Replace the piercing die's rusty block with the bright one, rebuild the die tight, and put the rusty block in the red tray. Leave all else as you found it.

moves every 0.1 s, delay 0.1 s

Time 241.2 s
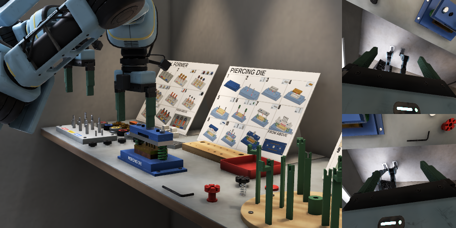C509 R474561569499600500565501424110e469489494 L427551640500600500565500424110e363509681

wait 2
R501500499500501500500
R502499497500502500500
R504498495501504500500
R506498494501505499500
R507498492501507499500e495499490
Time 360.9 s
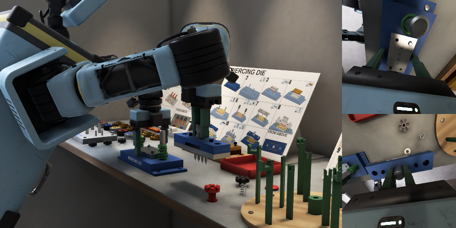C509 R514569567500600500551500414024e509517490 L481594625500600499586500550075e442538693

hold
L499498500
L500493500
L500481500
L501470500
L507464502
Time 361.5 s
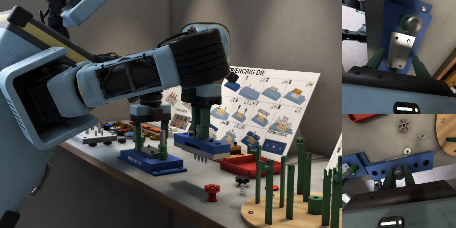C509 R514569567500600500551500414024e509517490 L481588625500600499586500550075e443536692

L516465506
L529474510
L540485514
L548494517
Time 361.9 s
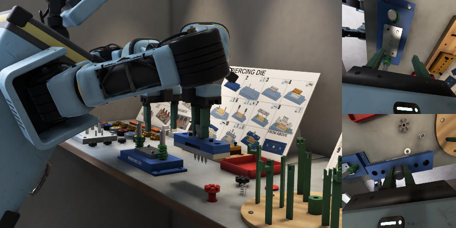C509 R514569567500600500551500414024e509517490 L491576628500600499586500550075e444529690

L553498518
L555500519
L554501519
L549502517501500499500
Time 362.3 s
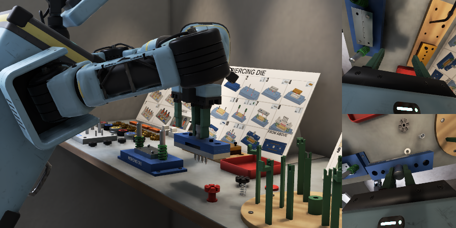C509 R514569567500600500551500414024e509517490 L513575636499600499586501550075e450529682

L545502515
L539504513
L532508511
L521510508
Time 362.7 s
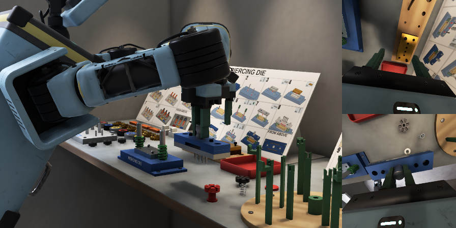C509 R514569567500600500551500414024e509517490 L532576642499600500586501550075e458529667

L511508504
L504505502
hold
hold
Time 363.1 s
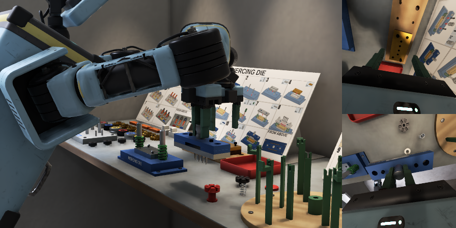C509 R514569567500600500551500414024e509517490 L536579644500600500586500550075e460530659

hold
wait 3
L499504500
L500509500
L500516500
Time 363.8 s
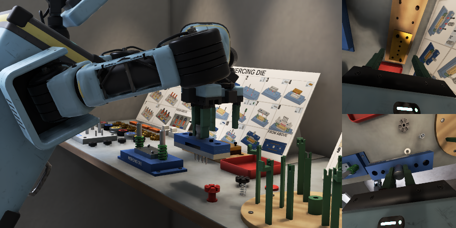C509 R514569567500600500551500414024e509517490 L536580644500600500586500550075e460531659

L500521500
L499522501
L499520501499501499500
L499514500
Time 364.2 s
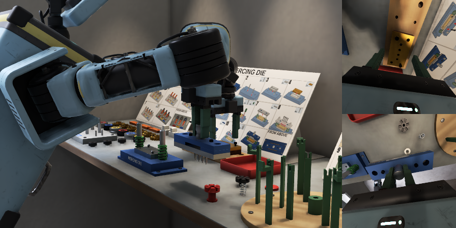C509 R514569567500600500551500414024e509517490 L537588644500600500586500550075e460535659

L500508500
L500503500
hold
hold
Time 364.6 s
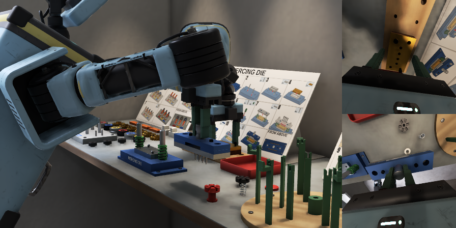C509 R514569567500600500551500414024e509517490 L537593644501600499587500550075e460538660

hold
L499499500500500500460
L499499500500500500460
L499499500500500500460
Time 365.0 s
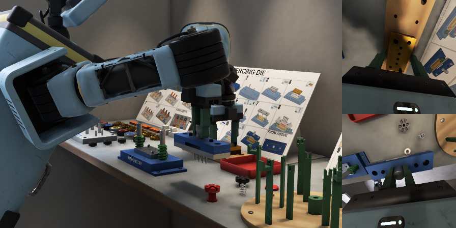C509 R514569567500600500551500414024e509517490 L537593644501600499587500550059e460538660

L499499500500500500460
L499499500501500500490
L499499500501500500490
L499499500500500500490
hold
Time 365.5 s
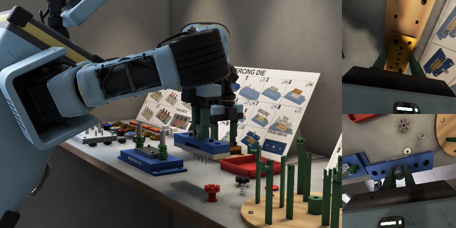C509 R514569567500600500551500414024e509517490 L537593644501600500587500550056e460538660

hold
hold
L499497500
L499494500
L499486500
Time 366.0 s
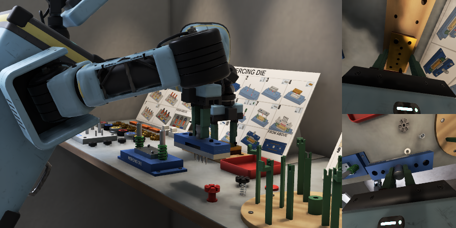C509 R514569567500600500551500414024e509517490 L537593644501600499587500550056e460538660

L498478499
L492470498
L484467496
L474470494
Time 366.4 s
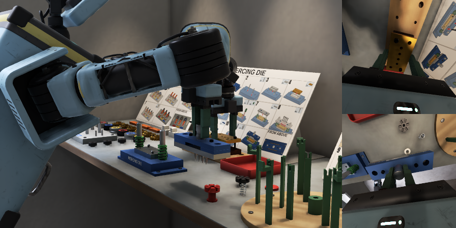C509 R514569567500600500551500414024e509517490 L535585643500600500587500549056e460534662

L464476491
L455484490
L448490488e479494538
L445497486e479497534
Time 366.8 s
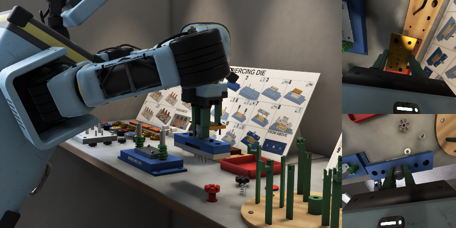C509 R514569567500600500551500414024e509517490 L522576640501600500587499550056e453529677

L445501485e481500528
L446504483e484502522
L448506481e487503517
L453508480e491506512
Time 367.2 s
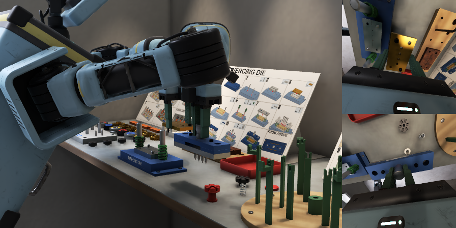C509 R514569567500600500551500414024e509517490 L499576633501600500587499550056e445529689

L461510481e495506507
L473511486e498505503
L482512490e499505502
L491510495
